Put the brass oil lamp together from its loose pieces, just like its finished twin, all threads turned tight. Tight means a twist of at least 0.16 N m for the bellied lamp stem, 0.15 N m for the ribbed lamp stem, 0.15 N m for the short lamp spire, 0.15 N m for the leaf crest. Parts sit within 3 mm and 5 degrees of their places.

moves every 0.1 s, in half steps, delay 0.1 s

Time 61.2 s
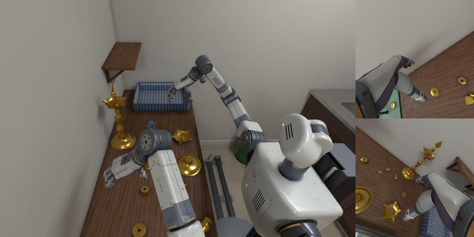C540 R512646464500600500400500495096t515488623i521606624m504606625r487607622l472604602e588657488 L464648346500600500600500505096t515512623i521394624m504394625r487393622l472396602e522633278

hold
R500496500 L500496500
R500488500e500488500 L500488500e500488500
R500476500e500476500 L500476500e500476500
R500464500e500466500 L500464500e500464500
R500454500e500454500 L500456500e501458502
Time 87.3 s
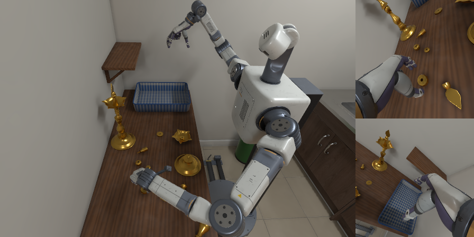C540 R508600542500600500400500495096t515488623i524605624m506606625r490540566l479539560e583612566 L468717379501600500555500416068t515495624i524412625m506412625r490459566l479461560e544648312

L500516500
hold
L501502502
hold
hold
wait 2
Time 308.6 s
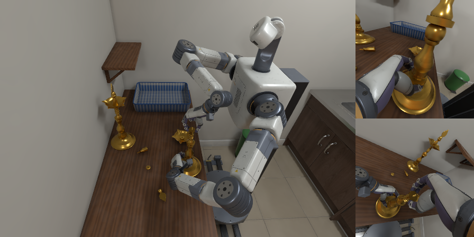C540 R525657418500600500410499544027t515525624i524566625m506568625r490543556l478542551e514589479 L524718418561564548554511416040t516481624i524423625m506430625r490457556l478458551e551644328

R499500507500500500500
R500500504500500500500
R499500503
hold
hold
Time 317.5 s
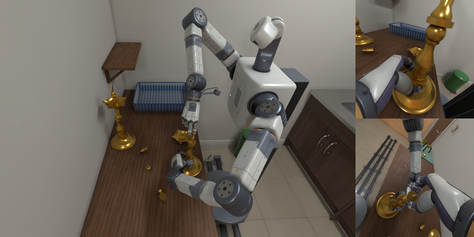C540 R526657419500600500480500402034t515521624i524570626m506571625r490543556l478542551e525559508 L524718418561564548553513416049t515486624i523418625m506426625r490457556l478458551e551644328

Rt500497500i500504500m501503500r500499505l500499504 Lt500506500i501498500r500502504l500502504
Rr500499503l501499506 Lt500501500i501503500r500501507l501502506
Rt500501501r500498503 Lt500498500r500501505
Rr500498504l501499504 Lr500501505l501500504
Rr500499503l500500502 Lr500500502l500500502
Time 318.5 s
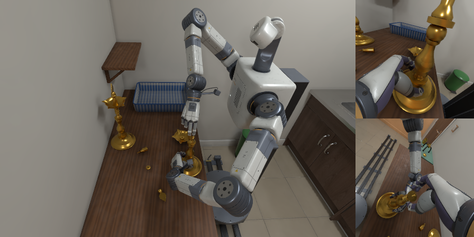C540 R526657419500600500480501402043t515518625i523576626m506575625r490540565l479539560e525560509 L524718418561564548553513416062t515492624i524415626m506414625r490460566l478461559e551644328

R494440516501510497500e500510555 L490498494
R487430533503524492500e514494562 L481492489
R478446552507540486500e530478559 L473486484
R472476568508552483500 L468478480
R470524576509560481500 L464468475
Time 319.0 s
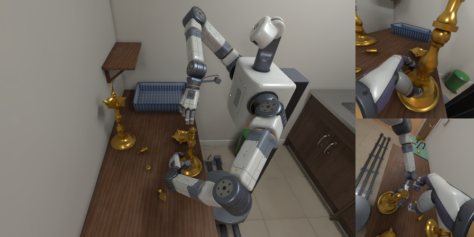C540 R523642427508600502460505408043t515518625i523576626m507575625r490540566l479539560e529558525 L520716416561564548553513416062t515492624i524415626m506414625r490460566l478461559e550642328

R470568578510562480500 L463456473
R470594576512562479500e499498494 L464450462496500506500
R470602576510564480500e476532509 L465448444493502512500
R470602576511564481500e449582542 L468450422486504522500
R470602578511564481500e444612559 L467452407481504529500
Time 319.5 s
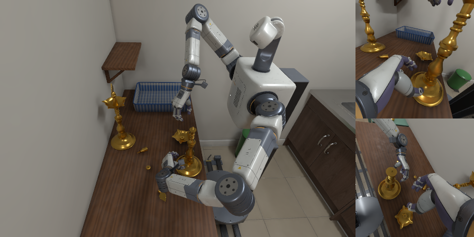C540 R516659445526597501423521440043t515518625i523576626m507575625r490540566l479539560e529560528 L511706406558568546552513415062t515492624i524415626m506414625r490460566l478461559e551635324

R469604581510564480500e455628568 L466452394477504535500
R471604580509564481500e471630569 L469456391477504535500
R471604580511564481500e485626567 L471456387477506535500
R471604580511564481500e498614556 L471456387477506535500
R473606579510562480500e506604546 L470456388478506537500
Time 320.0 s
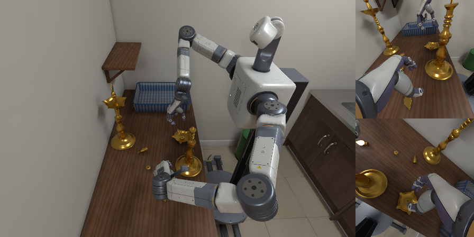C540 R509685465541591490409540493043t515518625i523576626m507575625r490540566l479539560e519592545 L502695379536589529545511411062t515492624i524415626m506414625r490460566l478461559e562622316

R474602576509560482500 L469458391478504537500
R481594564508552485500e510574526 L470460395477504535500
R492584548507542488500e509568518 L473462400478504533500e523488492
R504564522505524491500 L480474425482504524500e525488493
R511546504503512496500 L487484449490502516500
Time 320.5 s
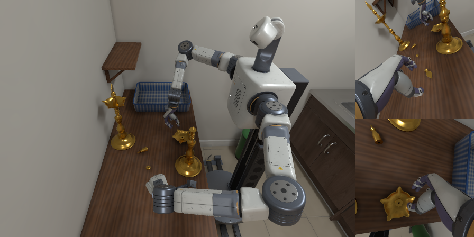C540 R505713483546585474426553541043t515518625i523576626m507575625r490540566l479539560e521616554 L493683348503600507538505408062t515492624i524415626m506414625r490460566l478461559e575616311

R511526495 L493492475495502509500
R506512495
hold
hold
R500500500
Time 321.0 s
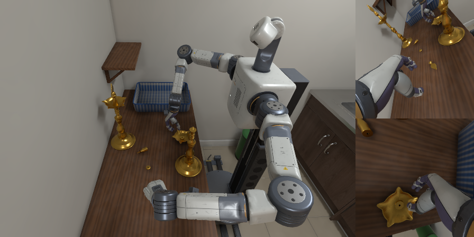C540 R506718483546585473428553544043t515518625i523576626m507575625r490540566l479539560e520619553 L491682343498600504537504407062t515492624i524415626m506414625r490460566l478461559e576616310

hold
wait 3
Rt500511500i500489500m500490500
Rt500512500i500488500m500488500
Rt500504500i500497500m500497500
Rt501515496i499492498m499494498r500500499l500500498
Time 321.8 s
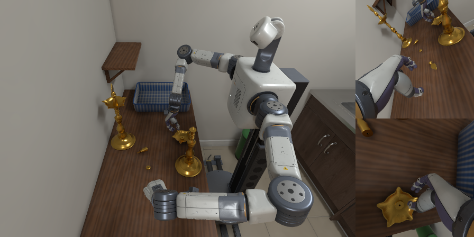C540 R506718483546585473427553544024t515527625i523566626m507566625r490540566l479539560e520619553 L491682343498600504537504407062t515492624i524415626m506414625r490460566l478461559e576616310

Rt500503499i500496499m500498499r499500500l500500499
Rt501515496i499489498m500491498r500500498l500500498
Rt502521492i499487496m500488496r500500497l501500497
Rt500499501i500501501m500501501r500500501l500500501
Rt499488504i501507502
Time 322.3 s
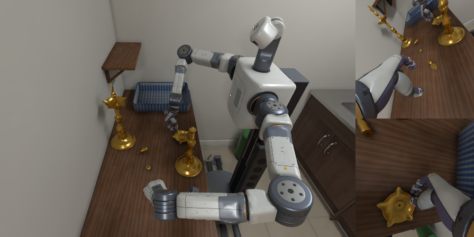C540 R506718483546585473427553544000t516545619i523555623m506556622r490540563l479539557e520619553 L491682343498600504537504407062t515492624i524415626m506414625r490460566l478461559e576616310

Rt499485505m500507503r500500502l500500502
Rr500500501
hold
hold
R495500498500498500500
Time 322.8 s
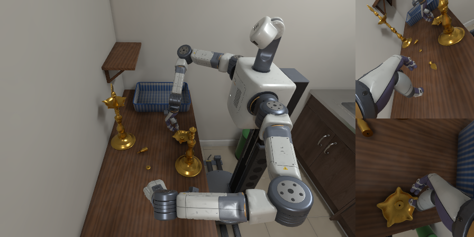C540 R506718483546585473427553544018t515530624i524563625m506563625r490540566l479539559e520619553 L491682343498600504537504407062t515492624i524415626m506414625r490460566l478461559e576616310

R489500496500496500500
R487500495498494501500
R487500495499494503500
R492500497
hold
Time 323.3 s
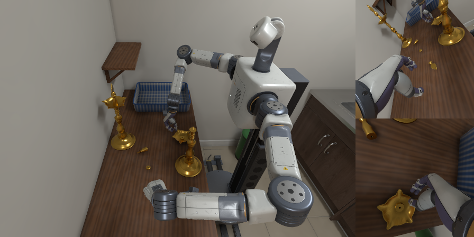C540 R504718482546585475425553540018t515530625i524563625m506563625r490540566l479539559e520619552 L491682343498600504537504407062t515492624i524415626m506414625r490460566l478461559e576616310

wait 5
R502502499
R503506496
R505510496
R503512496
R505512497
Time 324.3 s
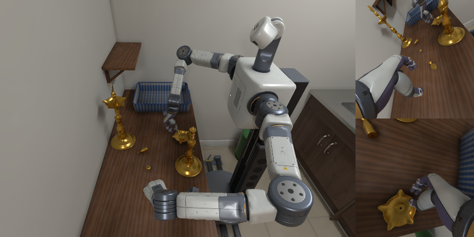C540 R504719481546585475425553540018t515530625i524563625m506563625r490540566l479539559e519620551 L491682343498600504537504407062t515492624i524415626m506414625r490460566l478461559e576616310

R505510497
R505510497
R505510496
R505510496
R505510497
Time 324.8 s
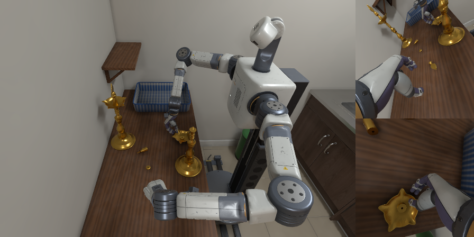C540 R506722480546585475425553540018t515530625i524563625m506563625r490540566l479539559e519622550 L491682343498600504537504407062t515492624i524415626m506414625r490460566l478461559e576616310

R505510497
R505510497
R505510497
R505510497
R505510497
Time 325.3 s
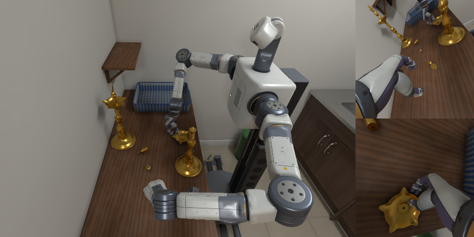C540 R507724479546585475425553540018t515530625i524563625m506563625r490540566l479539559e519624549 L491682343498600504537504407062t515492624i524415626m506414625r490460566l478461559e576616310

hold
hold
Rt500503500i500498500m500498500
Rt500506500i500495500m500496500
Rm500496500
Rt500505500i500495500m500496500
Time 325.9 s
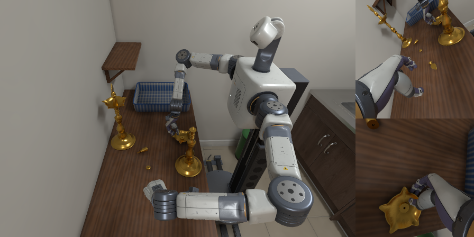C540 R507725479546585475425553540012t515534625i524560625m506561625r490540566l479539559e519625549 L491682343498600504537504407062t515492624i524415626m506414625r490460566l478461559e576616310

Rt500505500i500495500m500496500
Rt500505500i500495500m500496500
Rt500505500i500495500m500496500
Rt500500499i500496500m500495501
Ri500499499m500495500
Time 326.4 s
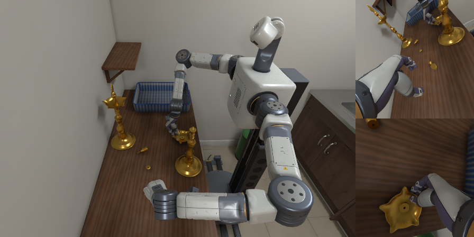C540 R507725479546585475425553540000t515538625i524554626m506554625r490540566l479539559e519625549 L491682343498600504537504407062t515492624i524415626m506414625r490460566l478461559e576616310

Rt500507498i499496499m500499499
Rt501516496i498494498m500498497r500500498l500500498
Rt502522493i498491497m499495496r500500497l501500497 L502500499
Rt502522492i498490496m499493496
Rt502520492r500500497l501501497
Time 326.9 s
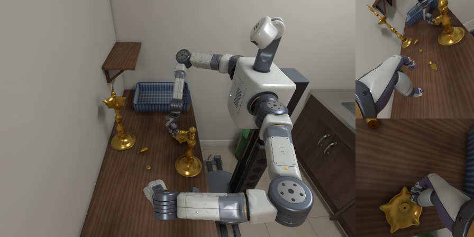C540 R508725479546585475425553540000t515541625i524553626m506554625r490540563l479539557e519625549 L491682343498600504537504407062t515492624i524415626m506414625r490460566l478461559e576616310

Rr500500497
Rl500500498
Rr500500497l500500498
hold
R500500500r500501497l500501498
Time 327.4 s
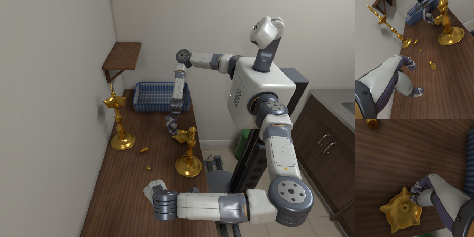C540 R507725479546585475425553540000t515541625i525553626m506554625r490540559l479540553e519624549 L491682343498600504537504407062t515492624i524415626m506414625r490460566l478461559e576616310

R500498500
R498492501499500498500
R498484501498500496500i496489495r500501498l500501499e499482503
R498472501497500493500
R497464499495500489500
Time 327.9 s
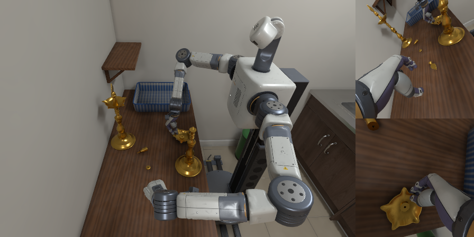C540 R507722479548583474427555540000t515541625i524553626m506554625r490541557l478541551e519622550 L491682343498600504537504407062t515492624i524415626m506414625r490460566l478461559e576616310

R495456498491500486500r499502499
R493450494490500483500
R487446486489502481500
R480446476488504484500
R471446463490504487500
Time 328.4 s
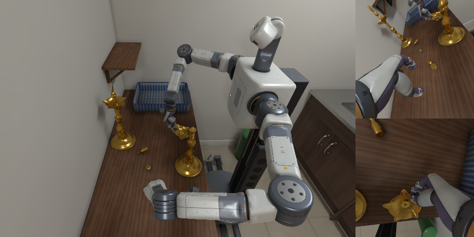C540 R505709476559573466436568535000t514540625i523552626m506554625r490543556l478542551e520617552 L491682343498600504537504407062t515492624i524415626m506414625r490460566l478461559e576616310

R466446452492506493500
R465444448493506494500e479478470
R467442449491508495500
R477436456492508497500
R487430462492508497500
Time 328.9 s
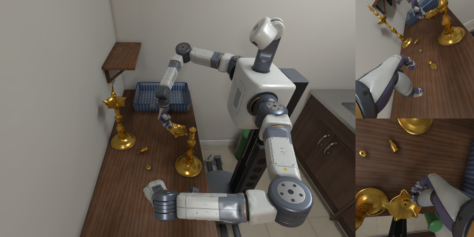C540 R497694463560568457441573534000t514540625i523552626m506554625r490543556l478542551e516612546 L491682343498600504537504407062t515492624i524415626m506414625r490460566l478461559e576616310

R501426475494508496500
R514420482494508496500
R521412488492508497500e514462520
R524412491494506496500e514456516
R525410493496506495500
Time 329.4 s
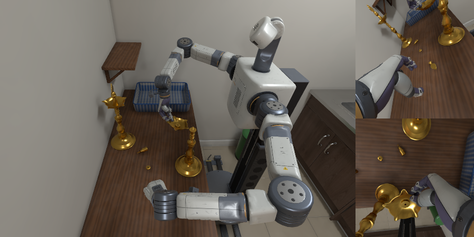C540 R500673458558564450445576534000t514540625i523552626m506554625r490543556l478542551e518603549 L491682343498600504537504407062t515492624i524415626m506414625r490460566l478461559e576616310

R525414493497506495500t504520492i498490496
R524410491497506495500
R524412491
R524420486500502496500e507460497
R525428477502504495500e502458486
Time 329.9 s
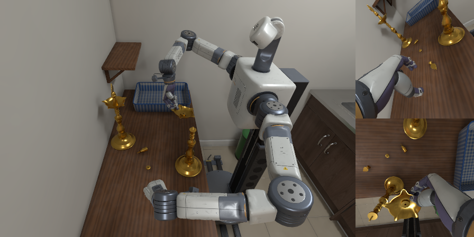C540 R507651456558562447449578536000t514540625i524552626m506554625r490543556l478542551e521593550 L491682343498600504537504407062t515492624i524415626m506414625r490460566l478461559e576616310

R527440463502504495500e494466474
R525456451502504495500e488470459
R525474435502504495500
R525486422500504496500
R525500422500504496500
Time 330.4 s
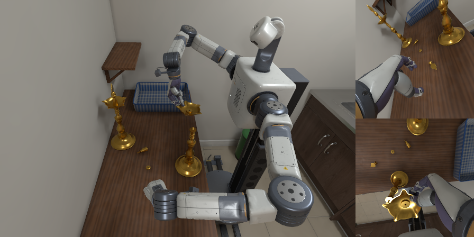C540 R514640441558561446453579539000t514540625i524552626m506554625r490543556l478542551e518586538 L491682343498600504537504407062t515492624i524415626m506414625r490460566l478461559e576616310

R520508431500504496500
R517514443
R514516458501502497500
R507516477
R504518489
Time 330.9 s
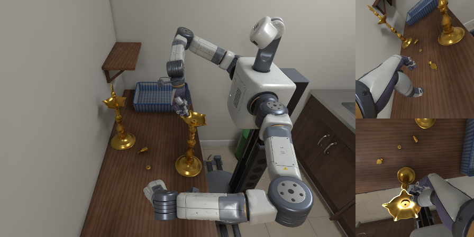C540 R518644428558561445456580541000t514540625i524553626m506554625r490543556l478542551e513586527 L491682343498600504537504407062t515492624i524415626m506414625r490460566l478461559e576616310

R501514497e499502498
R500508500
hold
hold
hold
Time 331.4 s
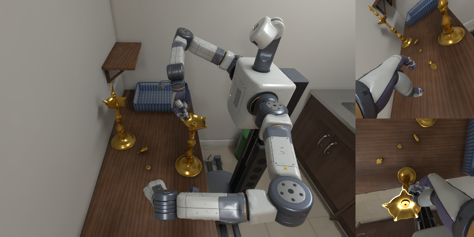C540 R518646427558561445456580541000t514540625i524553626m506554625r490543556l478542551e513586525 L491682343498600504537504407062t515492624i524415626m506414625r490460566l478461559e576616310

R501500502497500499500
hold
hold
R500498500
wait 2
R498498501501500497500
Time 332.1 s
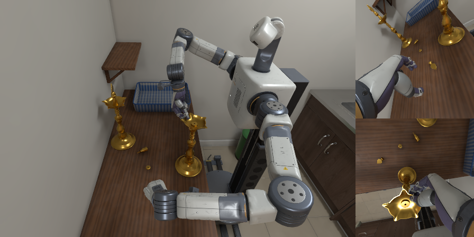C540 R518646427558560445456580541000t514540625i524553626m506554625r490543556l478542551e513587525 L491682343498600504537504407062t515492624i524415626m506414625r490460566l478461559e576616310

R496500500502500495500
R495502498505500491500
R492506497505500491500
R492506497504500494500
R497508499t505520492
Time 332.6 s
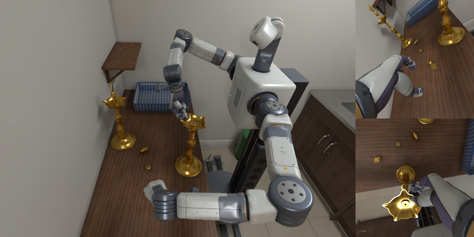C540 R516647427561559447460581544000t514540625i524553626m506554625r490543556l478542551e512588523 L491682343498600504537504407062t515492624i524415626m506414625r490460566l478461559e576616310

R500510500
R501510502
R500510500
R500510500
R500510500
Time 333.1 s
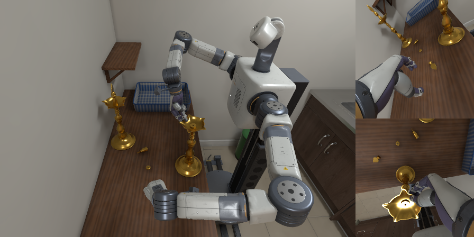C540 R516650427561559447461581544000t515540625i524553626m506554625r490543556l478542551e511590523 L491682343498600504537504407062t515492624i524415626m506414625r490460566l478461559e576616310

R498510501
R498510501
R500510500
R501508502
hold
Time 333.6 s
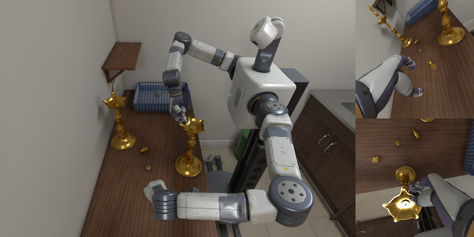C540 R517653427561559447461581544000t515540625i524553626m506554625r490543556l478542551e511591523 L491682343498600504537504407062t515492624i524415626m506414625r490460566l478461559e576616310

hold
R498498501
hold
hold
hold
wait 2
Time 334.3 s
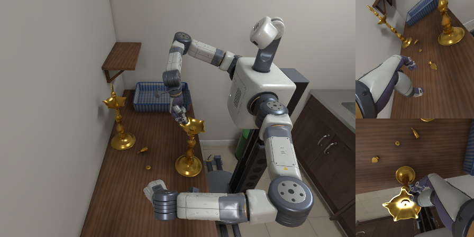C540 R517653427561559447461581544000t515540625i524553626m506554625r490543556l478542551e511591523 L491682343498600504537504407062t515492624i524415626m506414625r490460566l478461559e576616310

hold
L495498504501500502500
L488494512503500507500
L478490524509500514500
L467484533514498520500
L456476543516496525500
L448468549519494531500
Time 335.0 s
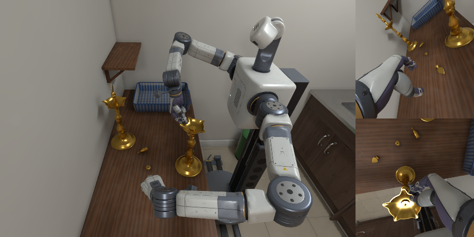C540 R517653427561559447461581544000t515540625i524553626m506554625r490543556l478542551e511591523 L484678350484598512537517409062t515492624i524415626m506414625r490460566l478461559e576617311

L441460552523492535500e499518503
L435450550526488541500e501524502
L433444545526482541500e501522502
Rt503520492i497489495m500493497 L431440537526474541500e499522503
L431438523525466539500
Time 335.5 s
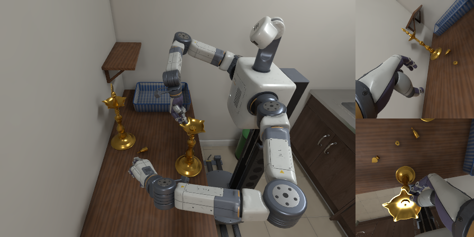C540 R516653427561559447461581544000t515540625i524553626m506554625r490543556l478542551e511591523 L466664363450582527537549421062t515492624i524415626m506414625r490460566l478461559e574622311

L435442506523460535500
L439448489521454530500
L450464473518450520500
L463482458515446508500
L476502445510444498500e511532504
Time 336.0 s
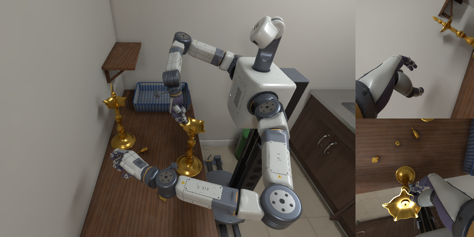C540 R516653427561559447461581544000t515540625i523553625m506555625r490543556l478542551e511591523 L451653358425565513551570450062t515492624i524415626m506414625r490460566l478461559e575629312

L493522439507444486500e515536504
L512546441505448473500e513534505
L528554443505454464500e518532505
L538544440505462460500e519522502
L546524443505472460500e520512500
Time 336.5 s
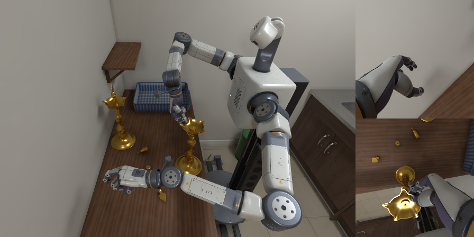C540 R516653427561559447461581544000t515540625i523553625m506555625r490543556l478542551e511591523 L455663342443581487582555483062t515492624i524415626m506414625r490460566l478461559e580637313

L551506454505480460500e521504497
L558500468508490461500e519502498
L560498483509500463500e521502497
L564496494507506463500e518498496
L562492504506512466500e516498497
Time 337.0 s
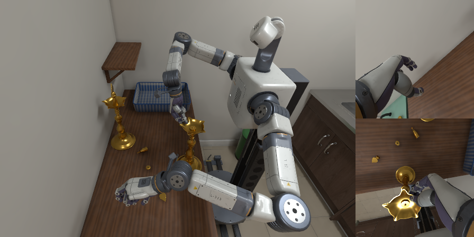C540 R516653427561559447461581544000t515540625i523553625m506555625r490543556l478542551e511591523 L472664334474596489596525491062t515492624i524415626m506414625r490460566l478461559e585637312

L561490511508516470500e514498498
L555488514508518474500e513500499
L551486514508518479500e508496498
L542486514508518483500e508498498
L537488513507516486500e506500499
